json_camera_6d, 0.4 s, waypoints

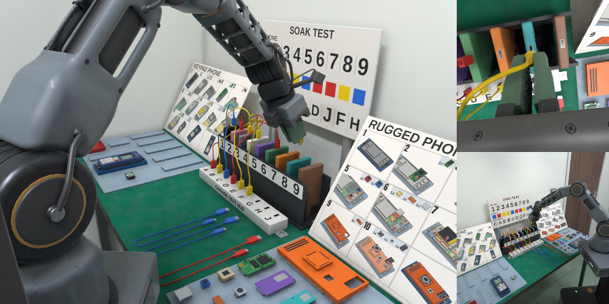R 156 -41 838, 43 74 52, 52 27 -81, 7. Base. Camera 1307, 0 -92 -39
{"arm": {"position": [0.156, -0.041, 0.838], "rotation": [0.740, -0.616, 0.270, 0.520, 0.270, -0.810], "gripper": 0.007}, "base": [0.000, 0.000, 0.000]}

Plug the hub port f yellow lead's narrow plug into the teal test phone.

{"arm": {"position": [0.156, -0.020, 0.848], "rotation": [0.736, -0.620, 0.271, 0.523, 0.268, -0.809], "gripper": 0.000}, "base": [0.000, 0.000, 0.000]}
